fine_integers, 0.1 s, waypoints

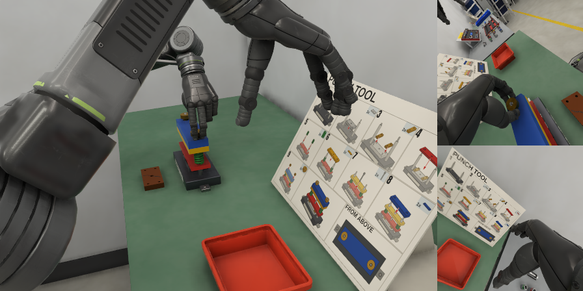R 615 -248 327, 0 0 -100, 100 0 0, 96, tips 15 -12 123, 21 106 124, 4 106 125, -13 107 122, -28 104 102. L 582 200 141, 0 -1 -100, 2 100 -1, 20, tips 18 -29 124, 23 -66 126, 5 -63 124, -10 -43 56, -22 -42 51. Base. Camera 420 -660 483, 22 89 -40, 96 -27 -7
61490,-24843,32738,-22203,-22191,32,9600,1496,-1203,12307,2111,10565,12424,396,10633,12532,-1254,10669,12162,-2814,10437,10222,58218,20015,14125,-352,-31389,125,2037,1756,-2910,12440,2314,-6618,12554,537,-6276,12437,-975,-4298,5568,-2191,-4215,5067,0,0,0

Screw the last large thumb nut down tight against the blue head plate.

61451,-24903,32736,-22209,-22190,10,9600,1492,-1200,12307,2113,10562,12425,393,10631,12533,-1256,10666,12164,-2815,10434,10224,57980,19970,14174,-281,-31388,85,2443,1878,-2690,12412,2310,-6918,12549,493,-6538,12405,-986,-4320,5559,-2119,-4134,5133,-5,8,4
